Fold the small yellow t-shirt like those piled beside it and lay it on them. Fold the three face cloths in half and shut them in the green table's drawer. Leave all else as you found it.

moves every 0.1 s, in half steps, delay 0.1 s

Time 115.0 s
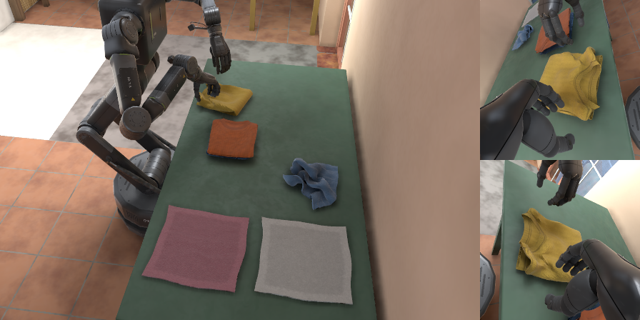C543 R472747610500600500567500574047t515516625i521577625m504578625r487578621l472580609e419719526 L483747665500600501464499593046t515484624i521423625m504422625r488422621l472420609e460702765

R528498519500494500500 L513500522500494500500 B491498483
R530498522500492500500 L515500524500492500500 B490498481
R534498523500490500500 L517498525500490500500 B489498480
R536498523500490500500 L518498527500490500500 B489497478
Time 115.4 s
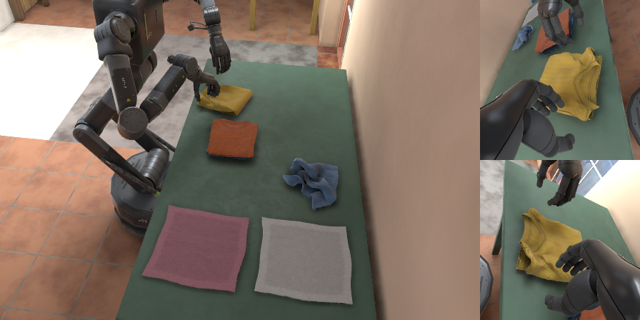C543 R472747610500600500567500574047t515516625i521577625m504578625r487578621l472580609e415722529 L482748666500600501464499593046t515484624i521423625m504422625r488422621l472420609e459699765

R536498523500492498500 L518498527500490500500 B488497477
R537500524500492498500 L520498528500490500500 B488497476
R537500526500490500500 L518498529500490500500 B488497477
R535498525500490500500 L518500529500492500500 B488497477
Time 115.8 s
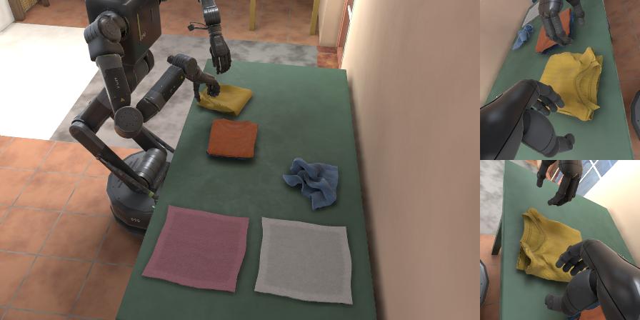C543 R472747610500600500567500574047t515516625i521577625m504578625r487578621l472580609e411723533 L482747665500600500464500593046t515484624i521423625m504422625r488422621l472420609e459695764

R534498523500490500500 L516500527500492500500 B489497478
R532498520500492500500 L517498523500492500500 B489498479
R530498520500492500500 L516498520500492500500 B490498481
R527500517500494500500 L514498520500492500500 B491498483
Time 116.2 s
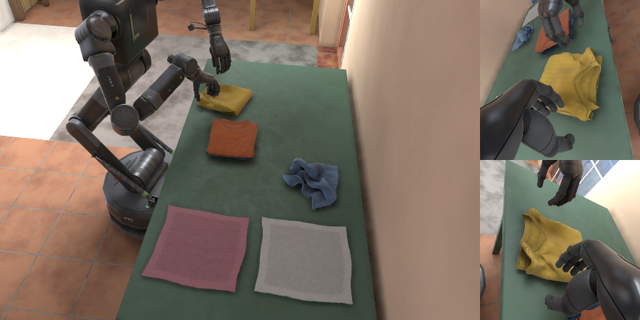C543 R471747610500600500567501574047t515516625i521577625m504578625r487578621l472580609e407724537 L482747665500600500465500594046t515484624i521423625m504422625r488422621l472420609e458691764

R521498513500494498500 L510498517500494500500 B493498486
R518498509 L509500513500496500500 B494498489
R513500505500498500500 L506500508 B496499492
R509500504500498500500 L503500505502498500500 B497499495
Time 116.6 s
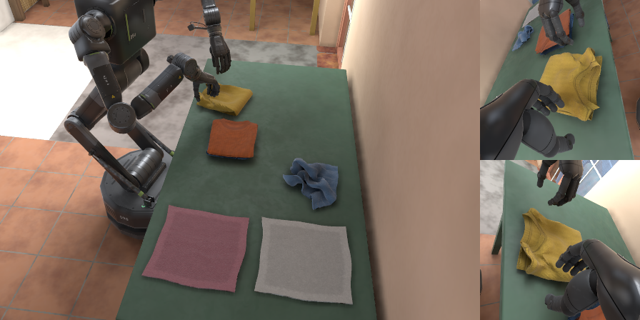C543 R471747610500600500567500574047t515516625i521577625m504578625r487578621l472580609e405724539 L482747666500600500465500594046t515484624i521423625m504422625r488422621l472420609e458688764

L502498500
hold
hold
hold
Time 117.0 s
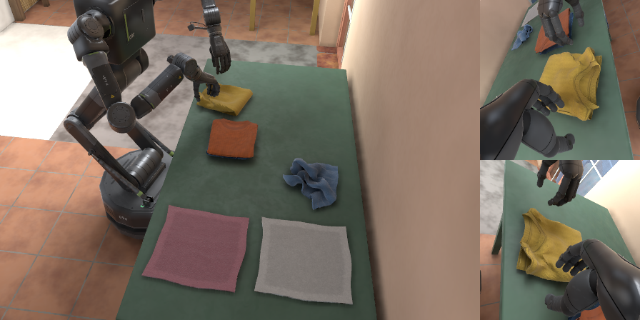C543 R471747610500600500567500574047t515516625i521577625m504578625r487578621l472580609e405724539 L482747666500600501465499594046t515484624i521423625m504422625r488422621l472420609e458688763

R501500506502514500500t500496500i500505500m500504500r500505500l500505500 L502500490498486501500t500505500i500495500m500495500r500495500l500495500
R502502515505528503500 L504504484497474503500
R501504521505536503500 L503506478497466505500
R502504519505536503500t500498500 L503504478497466505500
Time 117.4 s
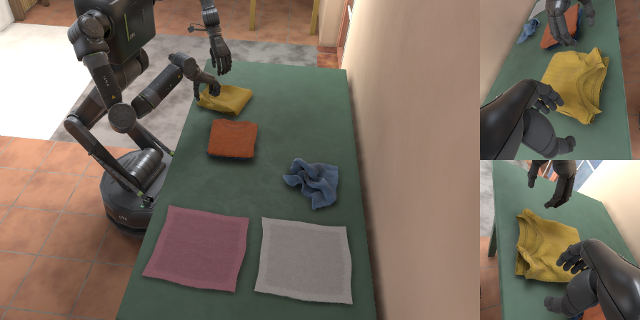C543 R472748612499600502576500565054t515513625i521581625m504581625r487582621l472584609e405725541 L483748664498600499454500589054t515488624i521419625m504418625r488418621l472416609e458690763

R502504519505536503500 L505504479497466505500
R503506519505536503500 L505504481497468503500
R502506519505536503500 L505506479495468503500
R502506519506534501500 L505506481495466503500
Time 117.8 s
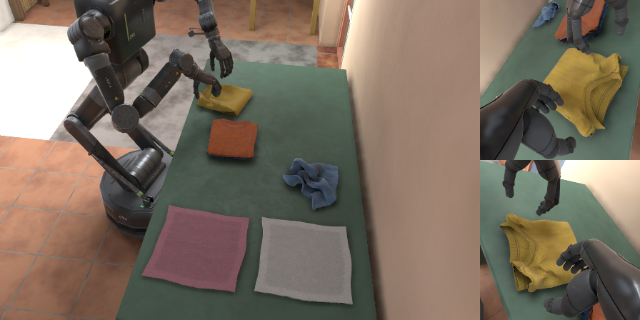C543 R473749617497600506590500544055t515511625i521582625m504582625r487583621l472585609e405730547 L484749660495600496435500576056t515489624i521418625m504417625r488417621l472416609e461696759

R501508515506534501500 L502508484495466505500
R501510511506532501500 L501508486495466503500
R502510509508532502500 L501512488495468503500
R500512508506532501500 L501512488495468503500
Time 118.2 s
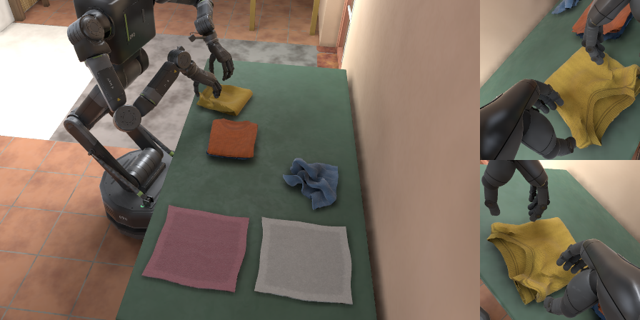C543 R473751620498599511598500522055t515511625i521582625m504582625r487583621l472585609e405735553 L485751656494599490418501558056t515489624i521418625m504417625r488417621l472416609e461703755

R500512508506530499500 L500512490495468505500
R500514508506528499500 L500512490495470503500
R501518504504518501500 L499518494498480501500
R500524500 L499522496
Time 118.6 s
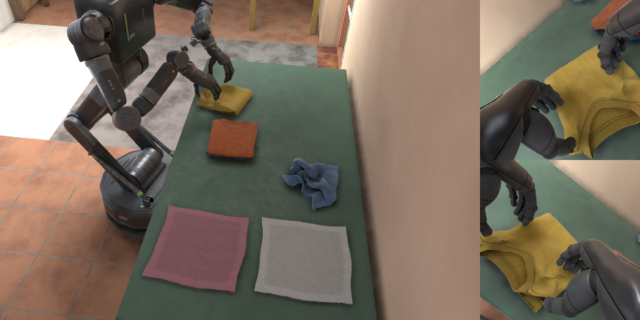C543 R473754622500599516600500501055t515511625i521582625m504582625r487583621l472585609e402739559 L485754655494599485408500539056t515489624i521418625m504417625r488417621l472416609e461710751

R499526498500502500500 L499524498
R499526498 L499524498
R499526498 L500524500
R499526498 L498524500
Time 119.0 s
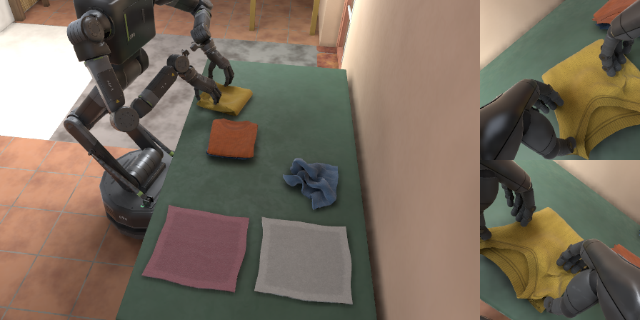C543 R473760622500599516600500499055t515511625i521582625m504582625r487583621l472585609e399741560 L485760655494599486408500538056t515489624i521418625m504417625r488417621l472416609e459714750

R499516498 L499514498
hold
R500500498
hold
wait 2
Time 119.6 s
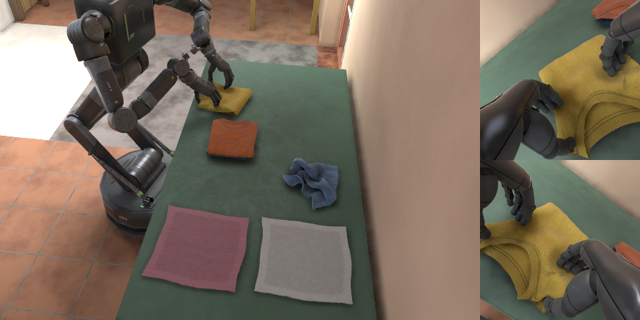C543 R473762622500599516600500499056t515511625i521582625m504582625r487583621l472585609e398742560 L485762654494599485408500538056t515489624i521418625m504417625r488417621l472416609e459714750

hold
R500498498 L501498496
Le507496498
hold
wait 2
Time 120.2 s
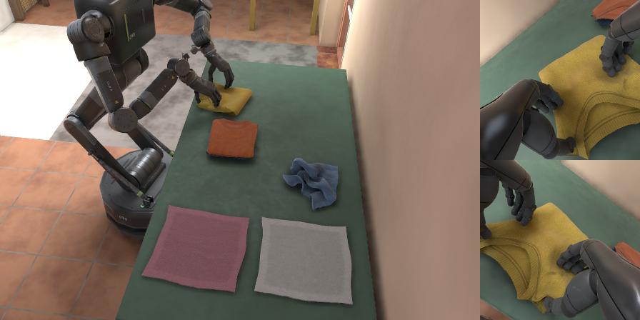C543 R473762622500599516600500499056t515511625i521582625m504582625r487583621l472585609e398742560 L485762654494599485408500538056t515489624i521418625m504417625r488417621l472416609e459714750

hold
R500502498 L499502498
R500504498 L499504498
R498506500 L499506496
R498508500 L501506496
R498508500m500501500 L499508498m500500501
